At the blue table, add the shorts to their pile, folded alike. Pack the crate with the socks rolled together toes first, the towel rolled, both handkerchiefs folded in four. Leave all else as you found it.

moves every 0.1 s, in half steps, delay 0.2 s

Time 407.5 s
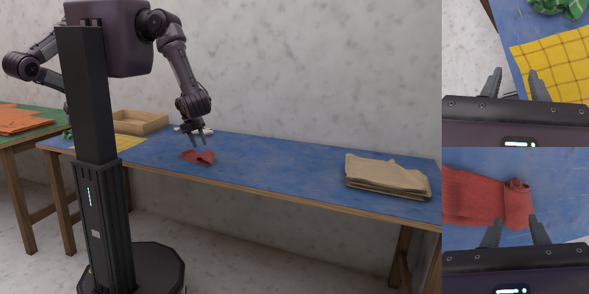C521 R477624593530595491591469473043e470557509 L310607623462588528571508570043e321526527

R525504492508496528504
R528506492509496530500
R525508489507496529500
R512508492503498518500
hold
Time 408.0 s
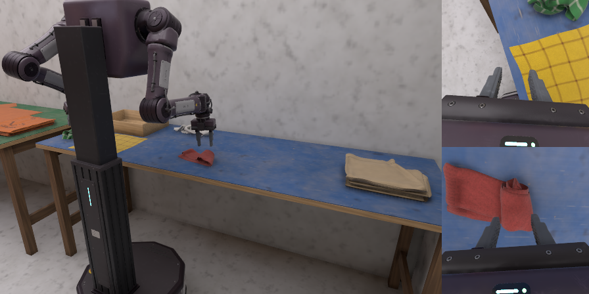C521 R483624591501600500597499476050e432562518 L310607623462588528571508570043e321526527

Re506498487
hold
hold
Re509500489
hold
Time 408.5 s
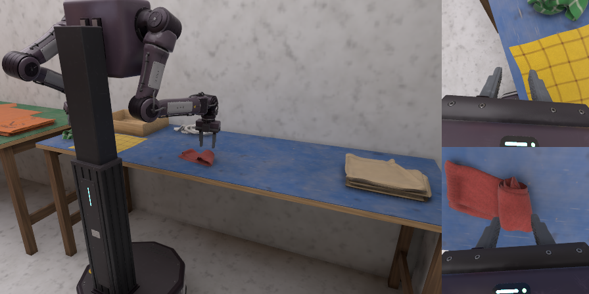C521 R484625590496600501597505476050e431561519 L310607623462588528571508570043e321526527

R498502499e511502493
Re513502497
R504502498500500503500
R510504498504498508500e487504531
R508506496504498511500e484504536
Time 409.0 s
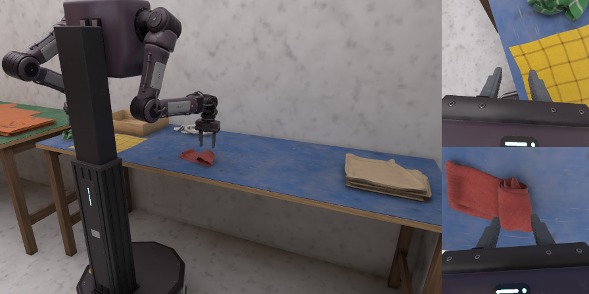C521 R484625590495600501597505476050e433562519 L310607623462588528571508570043e321525527

Re490502518
hold
hold
hold
hold
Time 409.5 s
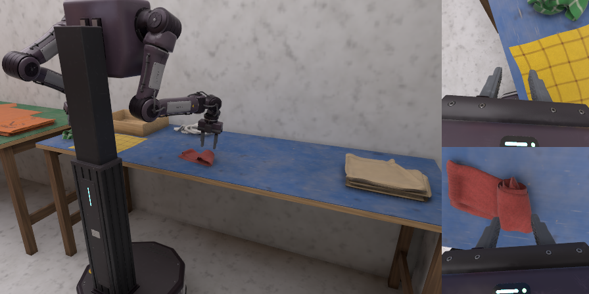C521 R485625590490599503597510478050e430562523 L310607623462588528571508570043e321526527

R506502499 B499502500
R510502498 B499505500
R513502497 B498507500
R514502499 B497508500
R519502495 B497510500
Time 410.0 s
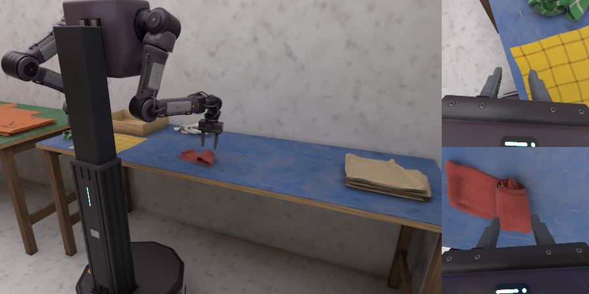C521 R485625590490599503597510477050e429563525 L309607624462588528571508570043e319526527

R525502495 B497512500
R527502496 B496513500
R528502494 B496514500
R529502493 B496515500
R529502496 B495515500
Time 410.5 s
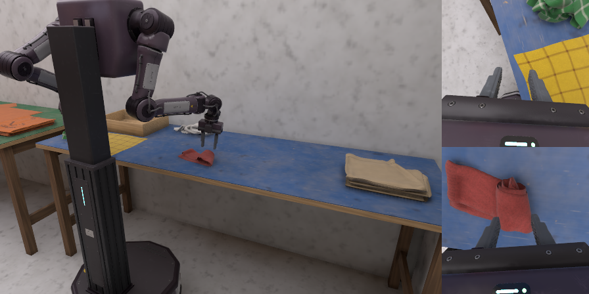C521 R485625590490599503597510477050e424564530 L302607625462588528571508570043e312526528

R529500496 B495514500
R529502493 B496513500
R528502494 B496513500
R525502498 B496512500
R519502495 B497510500
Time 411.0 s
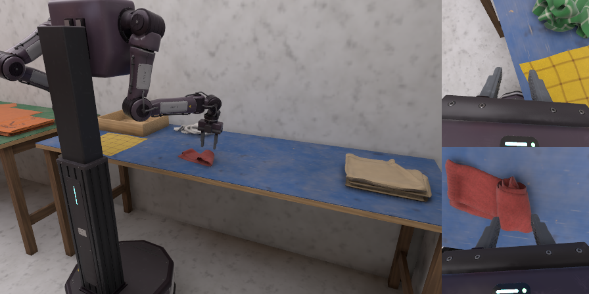C521 R485625590490599503597510477050e419565535 L294607626462588528571508570043e304526530

R517502496 B498508500
R515502497 B498507500
R510502498 B499505500
R504502498
hold
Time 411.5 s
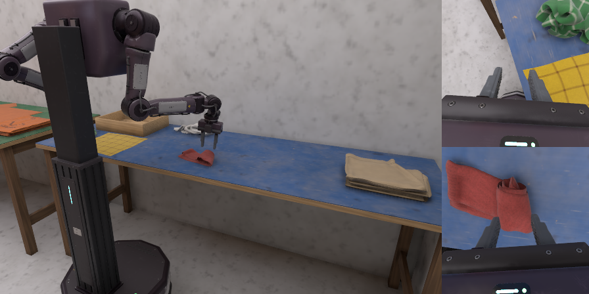C521 R485625590490599503597510477050e417565538 L289607627462588528571508570043e300526531

hold
hold
hold
R503510497501500506500
R506520492503498513500
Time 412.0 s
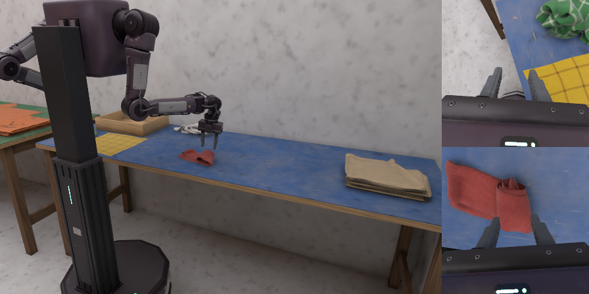C521 R485625590490599503597510477050e417565538 L289607627462588528571508570043e300526531

R508528491505498519500
R507534488505498525500
R506534489506496528500
R505532494505496525500
R503528497504498517500
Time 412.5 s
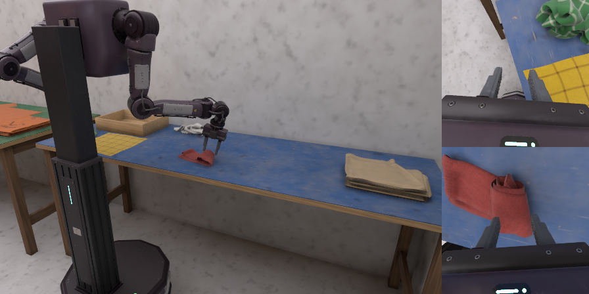C521 R487633587471595506593530481050e422565550 L289607627462588528571508570043e300526531

R500524497501500508500
R498522499
R500518500
R501514498
R501510498
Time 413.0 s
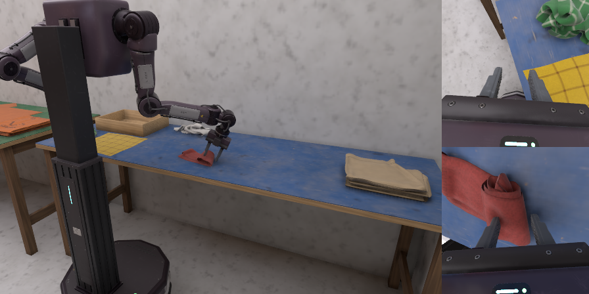C521 R487639587462592507591538482050e426565554 L289607627462588528571508570043e300526531

hold
hold
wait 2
R496504499502500504495
R493504499504500511500
R489504501503500515500
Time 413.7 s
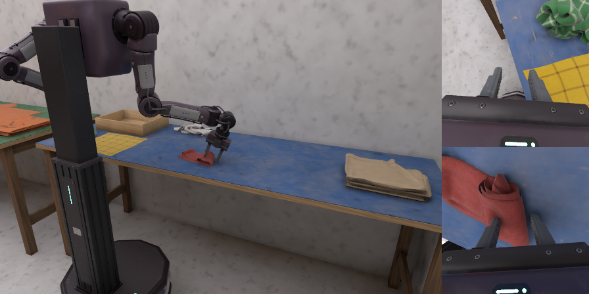C521 R488640587462592507591538482050e427565555 L289607627462588528571508570043e300526531

R486504501502500517500
R486506501503500515500
R490504502503500515495
R487506503503498515500
R490506502503498515495
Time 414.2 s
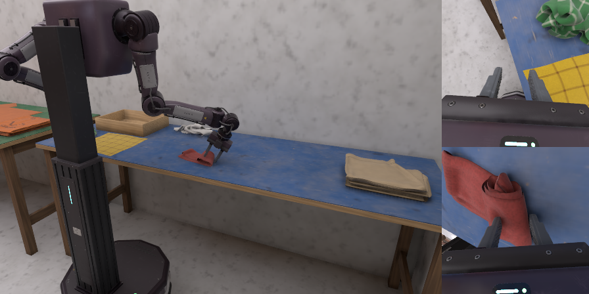C521 R486639587452587510585549483040e431564558 L289607627462588528571508570043e300526531

R489506501504500517500
R492504501503500515495
R489506501503500515500
R492502504504500514495
R489502504503500513500
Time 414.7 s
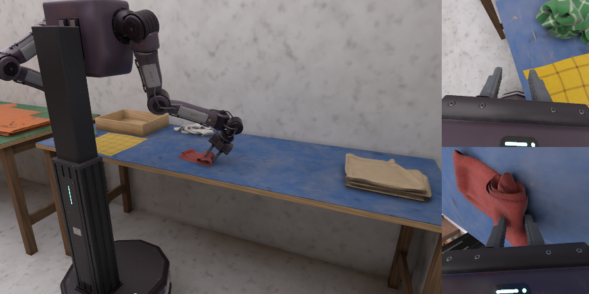C521 R485639587441580512578561484030e437563560 L289607627462588528571508570043e300526531

R493498502501500508495
hold
R498500499502500501495
hold
R500502500500500500495
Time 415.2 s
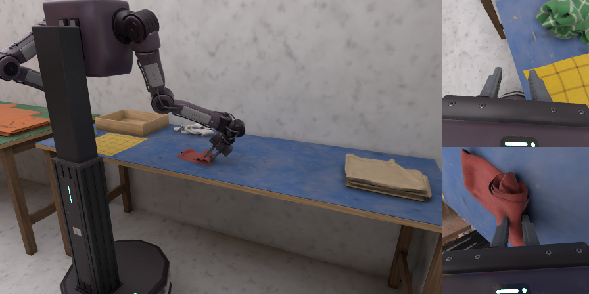C521 R483639588434574513573567485015e439563561 L289607627462588528571508570043e300526531

hold
R501502498500500500497
hold
R498502499500500497497
R498500499498500493500
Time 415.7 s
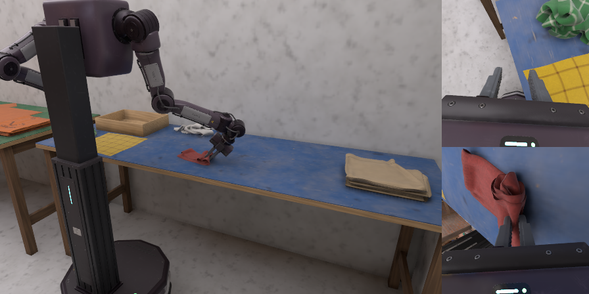C521 R484639588434574513573567486011e440563561 L289607627462588528571508570043e300526531

R497496497495500488497
R497490495491502480500
R494486495489502473500e438508480
R491484495489502470500
R493486496489504470500
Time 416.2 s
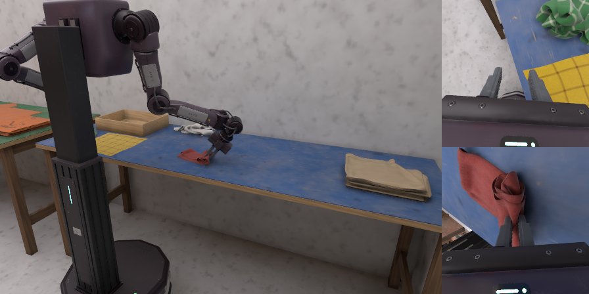C521 R483637587444582510580557482010e430564558 L289607627462588528571508570043e300526531

R494488498489504470500
R493488499489502470500
R492488501489502470500
R492488504487504469500
R489488504487504469500
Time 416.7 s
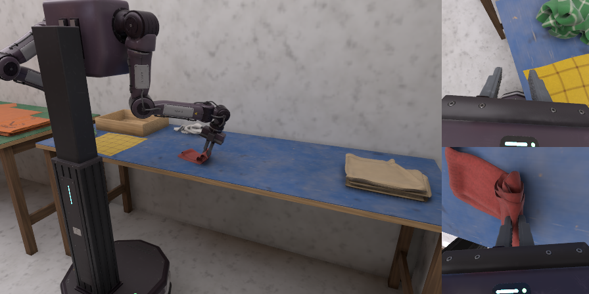C521 R481633587471596500592529475009e418565544 L289607627462588528571508570043e300526531

R488490505489504470500
R486490507489504470500
R484492507487504471500
R482494506487504471500
R481496508489504470500
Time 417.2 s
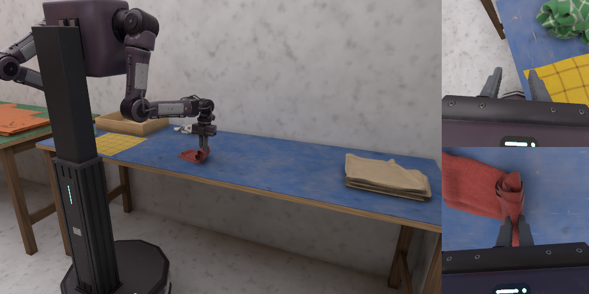C521 R478629588500599489595496469009e425564522 L289607627462588528571508570043e300526531

R481500508489506470500
R480502509489506470500
R480504509490506471500
R478506508491508470500
R478506508491508470500
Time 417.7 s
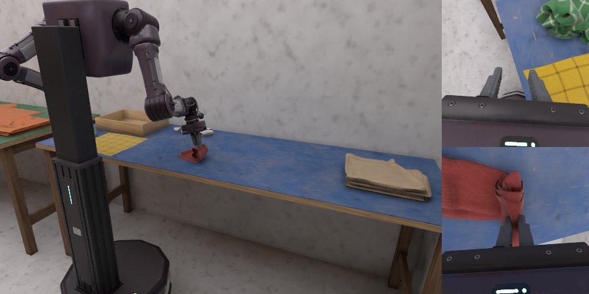C521 R473628591528593477588466467009e454558518 L289607627462588528571508570043e300526531

R478506508491506470500
R475508508490506471500
R474510510489508470500
R473514511489510470500
R473518511490510471500
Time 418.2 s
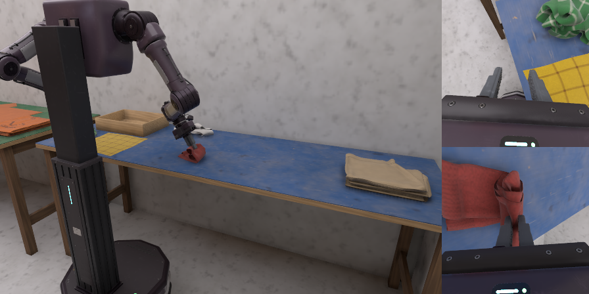C521 R467630593552579466571439466009e468555536 L289607627462588528571508570043e300526531

R477518509491508477500
R482516506493506484500
R489510504495502491500
R494504501498500496500
hold
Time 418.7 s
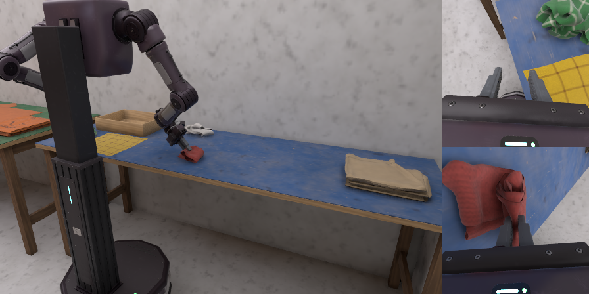C521 R461633595565562456553422467009e462558551 L289607627462588528571508570043e300526531

hold
hold
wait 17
R499502504
R497504510
R496504515
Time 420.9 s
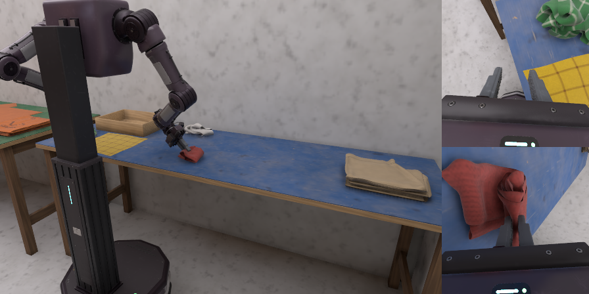C521 R461634596566561456552421468009e462558551 L289607627462588528571508570043e300526531

R496504515
R498502509
R500500503503498500510
R503496500503496500500
R503496497501496498514
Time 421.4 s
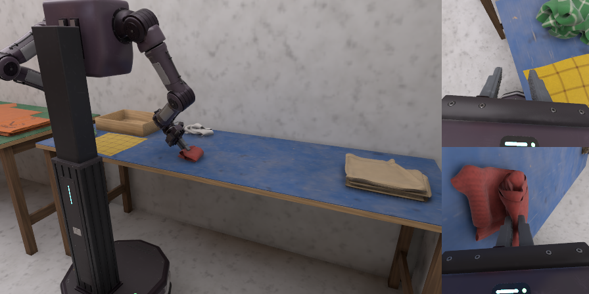C521 R460634599566561456552421468009e460558553 L289607627462588528571508570043e300526531

R498498499503496500500
R496500502
R489502507502500501500
R481504510502500504500
R478502511503500505500
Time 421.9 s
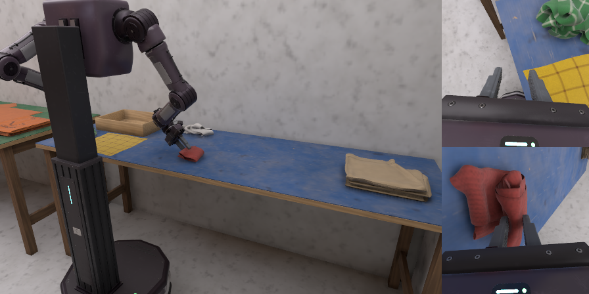C521 R460633599567562460553422468023e461558553 L289607627462588528571508570043e300526531

R478500511504500508508
R477488512505498519500
R480474512506498528515
R488468505509500530500
R497470500510500532508
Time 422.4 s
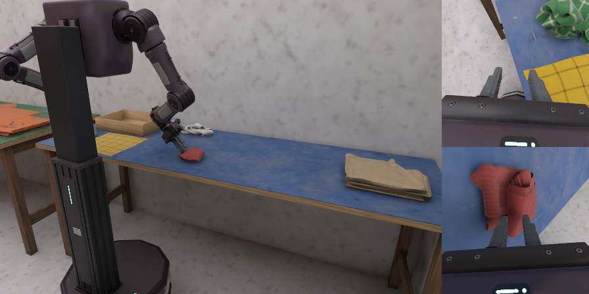C521 R453631603559571462562430466036e460558550 L289607627462588528571508570043e300526531

R505472497511500530500
R511474493511500527500
R508486494506500515500
R503498497502500504500
R500502500500500500504e489504491
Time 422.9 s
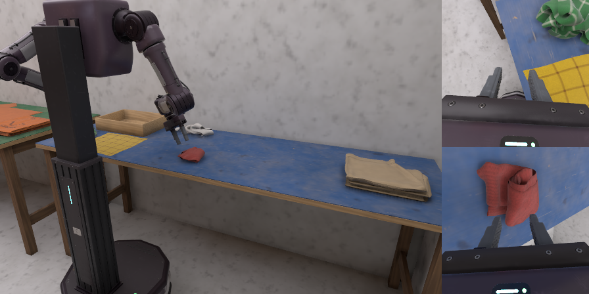C521 R454623602537588470579453460046e460559535 L289607627462588528571508570043e300526531

R504498498501500506500e481506479
R508492494504500511500e480506471
R508492494504500508500
R504498495502500504500
hold
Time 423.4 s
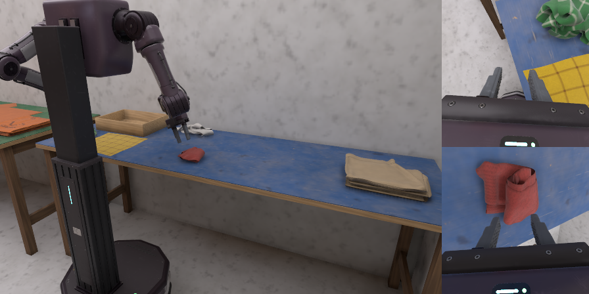C521 R455621602532591472581459459050e456560530 L289607627462588528571508570043e300526531

hold
hold
R500502500
hold
R499502502
hold
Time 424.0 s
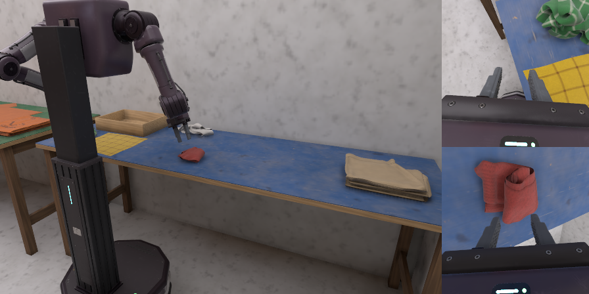C521 R455621601531591472582460459050e456560530 L289607627462588528571508570043e300526531

hold
hold
R504502498 B500502500
R508502496 B500504500
R507502495 B500505500
R504502495 B500504500
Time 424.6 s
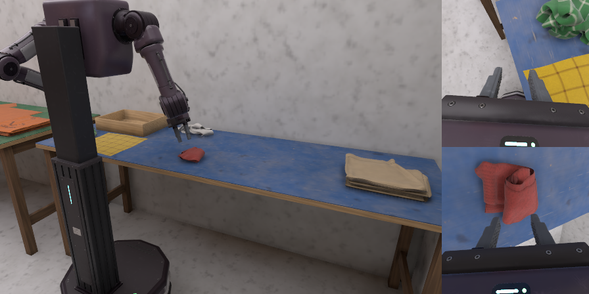C521 R456621602531591472582460459050e455560530 L289607627462588528571508570043e299526531

R503502497
hold
hold
B501504497
B505514489
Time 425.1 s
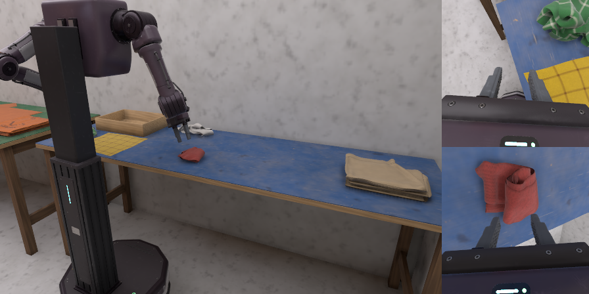C521 R455621602531591472582460459050e455560530 L288607628462588528571508570043e298526531

B511528479
B516540471
B518547466
B518547466
B516541470
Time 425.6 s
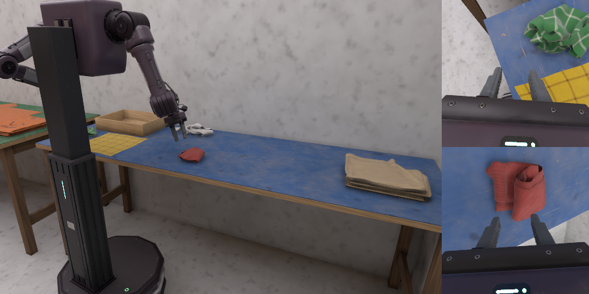C521 R448621607528591470578460452050e441560536 L283607648465588531576508564043e285526551

B512530478
B506515488
hold
hold
hold
